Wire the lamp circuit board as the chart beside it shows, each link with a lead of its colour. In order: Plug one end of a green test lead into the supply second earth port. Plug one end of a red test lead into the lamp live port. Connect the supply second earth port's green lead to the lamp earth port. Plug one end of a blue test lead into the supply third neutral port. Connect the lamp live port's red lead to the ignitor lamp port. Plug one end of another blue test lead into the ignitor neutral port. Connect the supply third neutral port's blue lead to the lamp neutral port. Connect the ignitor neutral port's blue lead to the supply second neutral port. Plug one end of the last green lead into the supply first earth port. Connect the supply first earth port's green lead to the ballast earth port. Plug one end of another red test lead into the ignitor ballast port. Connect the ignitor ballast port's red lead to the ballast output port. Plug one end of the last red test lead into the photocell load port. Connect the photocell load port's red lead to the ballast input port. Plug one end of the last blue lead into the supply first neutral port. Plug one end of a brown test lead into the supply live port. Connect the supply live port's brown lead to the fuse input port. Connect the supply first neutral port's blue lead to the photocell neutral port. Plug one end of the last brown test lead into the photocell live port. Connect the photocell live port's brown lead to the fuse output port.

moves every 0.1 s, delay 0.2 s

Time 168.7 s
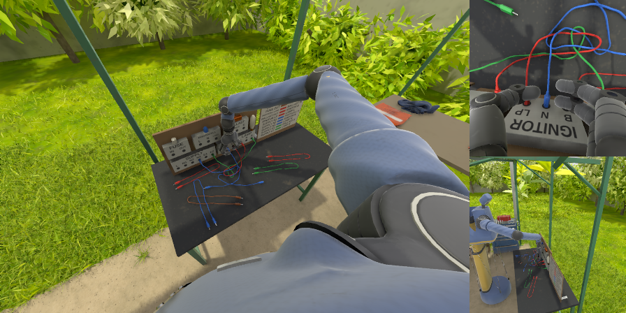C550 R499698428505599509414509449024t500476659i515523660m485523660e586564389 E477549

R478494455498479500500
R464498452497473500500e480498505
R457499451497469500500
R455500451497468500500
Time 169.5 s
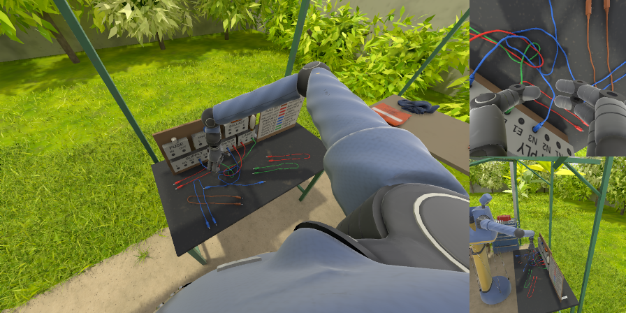C550 R473696392500600504470504405024t500476659i515523660m485523660e569563392 E477549

R473505470498480500500
R480514478498483500500
R484524482499484500500
R490533489499485499500e480519498
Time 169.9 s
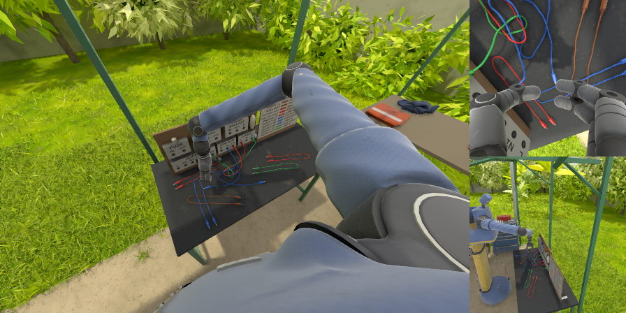C550 R461699380499600502500502400024t500476659i515523660m485523660e557565393 E477549

R494535494499486500500e486517498
R498531497500489500500e492516498
R500524498500493500500
R499513499500496500500
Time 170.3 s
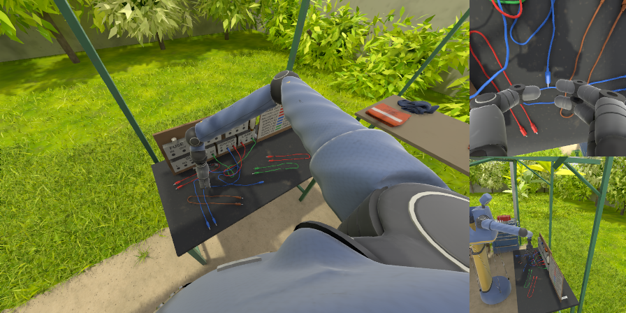C550 R459713377500600500520500402024t500476659i515523660m485523660e550572392 E477549

R500508499500497500500
hold
R500500498
hold
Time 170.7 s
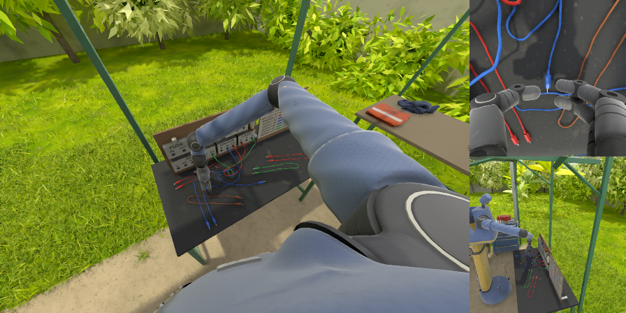C550 R459718377500600500525499403024t500476659i515523660m485523660e549575392 E477549

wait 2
R503505500
R507512501
R510516500
R508517500
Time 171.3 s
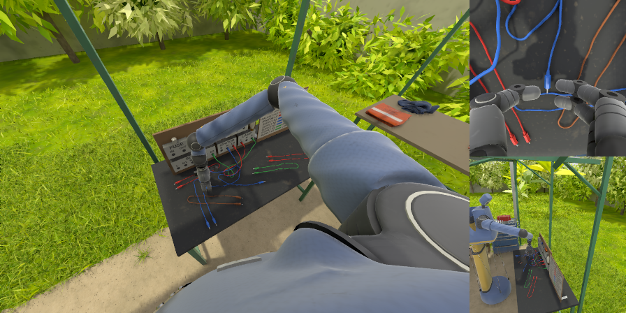C550 R460720377500600500525500403024t500476659i515523660m485523660e550577391 E477549

R505516499
R502513499
R499506499
hold
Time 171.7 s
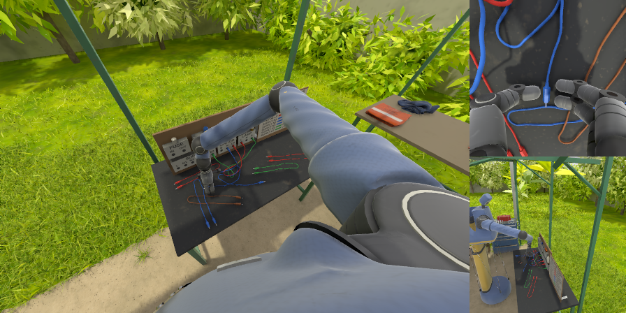C550 R463727377500600499525499403024t500476659i515523660m485523660e551581390 E477549

hold
R500500498
Rt500504500i500496500m500496500
R500498499t500505500i500495500m500495500
R500496499m500495500
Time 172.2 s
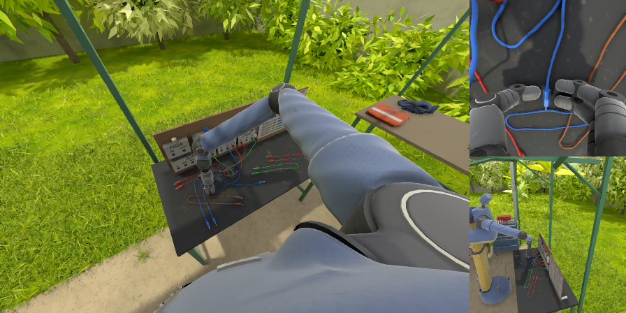C550 R462728377500600500525500403024t500476659i515522660m485523660e551581391 E477549

Rt500503500i500495500m500495500
Rt500503500i500495500m500495500
Rt500503500i500495500m500495500
Rt500504500i500495500m500495500
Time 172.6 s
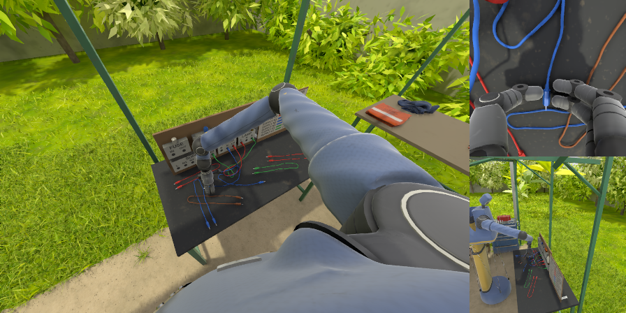C550 R463727377500600500525500403013t500481659i515516660m485517660e551581390 E477549

R499498499t500504500i500495500m500495500
Rt500504500i500495500m500495500
Rt500499500i500495500m500499500
Rt500503498i500497498m500497498
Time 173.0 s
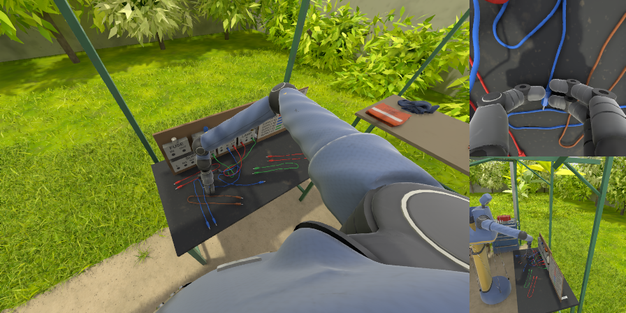C550 R462727377500600500525500403004t500485659i515511660m485512660e551581391 E477549

R500497499t500504497i500497498m500496498
R500491499
R500482498
R500471498500503500500t500505497i500497498e506483503
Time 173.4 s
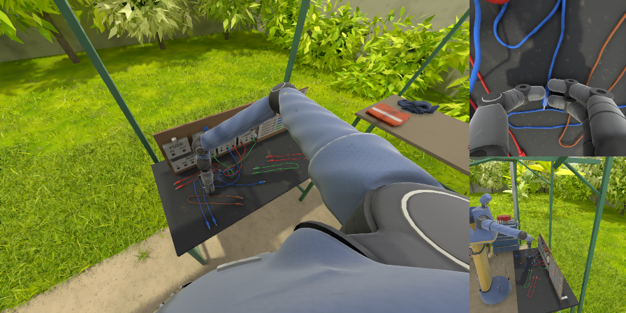C550 R463726377500600500525500403003t500485659i515509660m485511660e551580391 E477549

R500462499500506500500t500506497m500495498e509476504
R501458501500510500500
R506456504500513500500t500507497i500496498m500495497
R517461513500517500500
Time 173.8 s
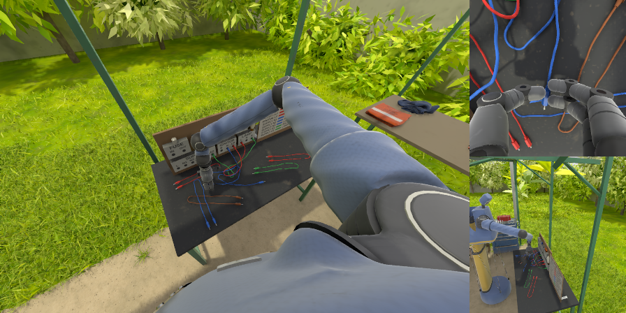C550 R463714377499600500519500402003t500485659i515509660m485511661e555572392 E477549

R529467524500520501500t500508496i500495497m500493497
R540478532499521501500e549485497
R548484539499521500500t500508495i500494496m500492496
R551490542500521500500
